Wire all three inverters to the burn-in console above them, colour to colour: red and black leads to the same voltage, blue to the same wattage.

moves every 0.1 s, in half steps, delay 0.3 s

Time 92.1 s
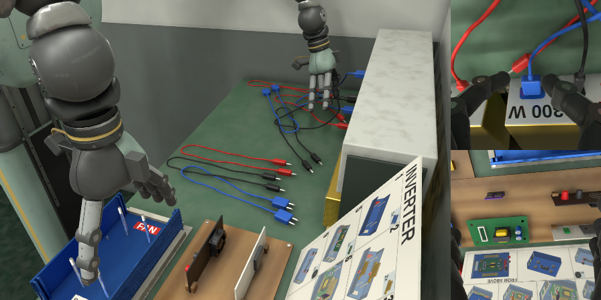C535 R458587333499600500541500591126t500425645i523574647m500574647r477574647e394492306 L568623493528594481559499581031t500525645i523402633m500477647r477400631e488529545

hold
hold
L498498498
L497498496
L499498494
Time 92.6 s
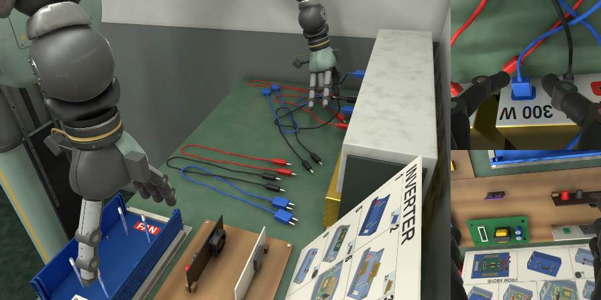C535 R458587333499600500541500591126t500425645i523574647m500574647r477574647e394492306 L569623495528594481559499581031t500525645i523402633m500477647r477400631e488529545

hold
hold
L498500500t500499500r500498498
L500510502498504502500t500498499m500502499
L502520502496506503500t500492498i500498498m500511497r500499499
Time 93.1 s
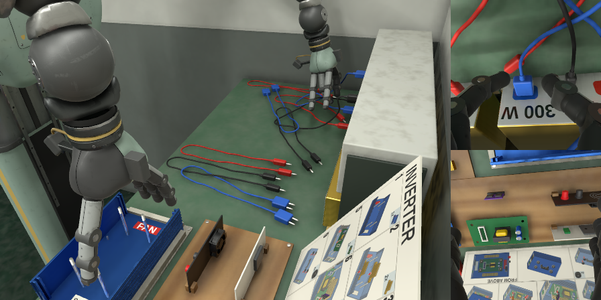C535 R458587333499600500541500591126t500425645i523574647m500574647r477574647e394492306 L569624494528594481559499581031t500525645i523402633m500477647r477400631e488529545

L502526500494506503500t500498500i500496496m500502500r500497497
L502526498494506503500t500493498i500497498m500509497r500499499
L502526498t500502501i500494494m500496502r500496496e512506482
L499526496i500496496r500496496
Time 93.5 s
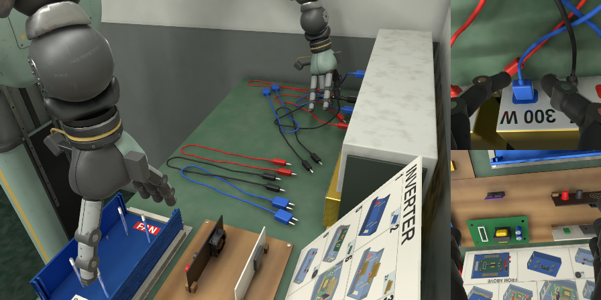C535 R458587333499600500541500591126t500425645i523574647m500574647r477574647e394492306 L569627494526594478561501579022t500521644i523402633m500482645r477401632e489531543

L501520490r500496496
L498516486i500499499r500498498
L495508480m500499500
L490502475
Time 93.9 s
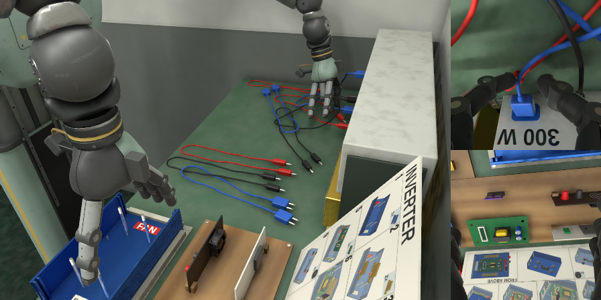C535 R458587333499600500541500591126t500425645i523574647m500574647r477574647e394492306 L570633493524594476563504578023t500521645i523398630m500480647r477401632e491533540

L486498472r500498498
L484496474r500495496
L487496478
L487498482
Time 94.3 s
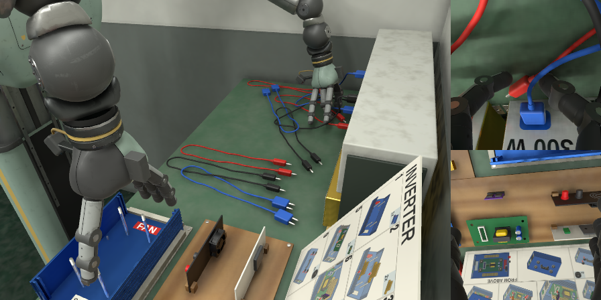C535 R458587333499600500541500591126t500425645i523574647m500574647r477574647e394492306 L569635489525594476563503578026t500522645i523398629m500479647r477402634e492534539

L490498489
L495498495r500498498
hold
Lt500497499
